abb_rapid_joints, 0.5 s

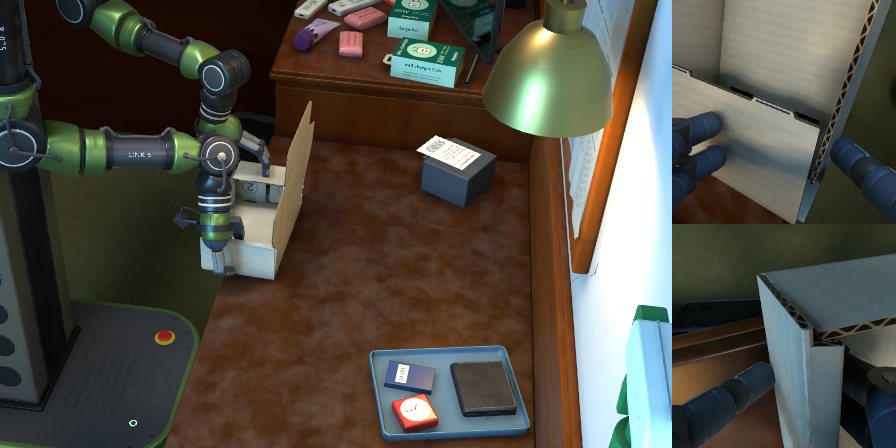R joints -25 -11 91 -27 -88 -54, 374 -115 724, 16 22 -96, 6 97 23, 7, tips 0 -14 142, 12 10 145, -12 11 145. L joints -24 -17 104 7 -99 29, 354 111 769, 44 2 -90, -90 -7 -44, 66, tips 0 38 145, 12 -46 146, -12 -44 146. Torso joints 686. Base. Camera 697 -1550 1955, -7 79 -61, 99 12 4
T_ROB_R: MoveAbsJ [-25.5,-11.5,91.3,-26.6,-88.2,-54.2], vmax, fine, tool0;
T_ROB_R: g_MoveTo 7.4;
T_ROB_R: Set_thumb [0.0,-13.7,141.5];
T_ROB_R: Set_index [11.5,10.4,144.9];
T_ROB_R: Set_middle [-11.5,11.3,144.8];
T_ROB_L: MoveAbsJ [-24.4,-17.4,104.0,7.4,-98.7,28.7], vmax, fine, tool0;
T_ROB_L: g_MoveTo 65.8;
T_ROB_L: Set_thumb [0.0,37.9,145.5];
T_ROB_L: Set_index [11.5,-46.1,145.8];
T_ROB_L: Set_middle [-11.5,-43.8,145.9];
Set_torso [685.6];
Set_base [0.0,0.0,0.0];

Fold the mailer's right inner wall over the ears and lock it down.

T_ROB_R: MoveAbsJ [-22.7,-12.7,92.9,-23.8,-85.5,-56.7], vmax, fine, tool0;
T_ROB_R: g_MoveTo 0.0;
T_ROB_R: Set_thumb [0.0,-0.9,137.3];
T_ROB_R: Set_index [11.5,-4.1,140.3];
T_ROB_R: Set_middle [-11.5,-2.5,140.2];
T_ROB_L: MoveAbsJ [-23.9,-16.2,101.9,7.8,-99.8,28.4], vmax, fine, tool0;
T_ROB_L: g_MoveTo 50.6;
T_ROB_L: Set_thumb [0.0,36.0,145.1];
T_ROB_L: Set_index [11.5,-38.8,146.5];
T_ROB_L: Set_middle [-11.5,-35.5,146.3];
Set_base [0.1,-0.1,0.0];
